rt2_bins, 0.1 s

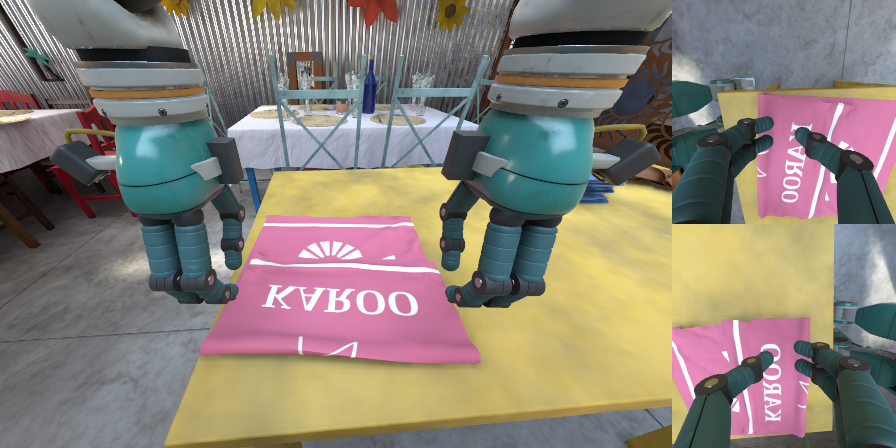R 351 -124 891, 0 1 -100, -100 1 0, 22, tips 0 -20 145, 12 19 147, -12 19 147. L 358 116 885, -1 0 -100, 100 -2 -1, 23, tips 0 20 146, 12 -19 146, -12 -19 147. Base. Head 0 35. Camera 196 0 1059, 82 0 -57, 0 -100 0

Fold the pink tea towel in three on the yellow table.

0 127 128 126 128 128 128 226 128 130 127 128 126 127 128 126 127 127 128 126 128 128 128 226 128 125 127 128 130 127 128 130 128 128 128 128 128 128
